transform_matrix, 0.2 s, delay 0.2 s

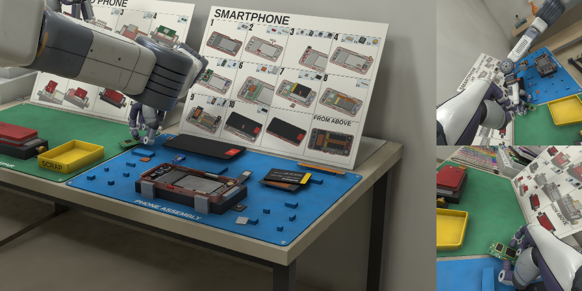R 678 -165 7, -19 18 -97, 67 74 1, 16, tips 18 25 107, 18 67 108, 7 44 67, -10 41 59, -21 40 54. L 664 -38 228, -5 -20 -98, -3 98 -20, 0, tips 14 -39 123, 21 -48 125, 4 -49 124, -12 -51 122, -28 -53 110. Base. Camera -652 -806 561, 88 31 -36, 32 -95 -1
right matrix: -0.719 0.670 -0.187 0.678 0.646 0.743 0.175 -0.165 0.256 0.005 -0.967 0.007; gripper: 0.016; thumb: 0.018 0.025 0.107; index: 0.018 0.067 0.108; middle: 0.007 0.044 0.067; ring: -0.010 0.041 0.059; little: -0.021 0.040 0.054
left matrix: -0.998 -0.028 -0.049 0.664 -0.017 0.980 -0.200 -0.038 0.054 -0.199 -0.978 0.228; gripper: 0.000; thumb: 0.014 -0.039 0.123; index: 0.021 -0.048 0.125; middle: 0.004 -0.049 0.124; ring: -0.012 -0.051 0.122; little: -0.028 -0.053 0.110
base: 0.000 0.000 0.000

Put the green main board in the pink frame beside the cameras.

right matrix: -0.721 0.666 -0.191 0.675 0.644 0.746 0.172 -0.167 0.257 0.001 -0.966 0.013; gripper: 0.001; thumb: 0.017 0.028 0.105; index: 0.018 0.063 0.106; middle: 0.007 0.045 0.065; ring: -0.011 0.042 0.058; little: -0.022 0.042 0.052
left matrix: -0.998 -0.028 -0.049 0.664 -0.017 0.980 -0.200 -0.038 0.054 -0.199 -0.978 0.227; thumb: 0.014 -0.042 0.122; index: 0.022 -0.050 0.125; little: -0.028 -0.052 0.110
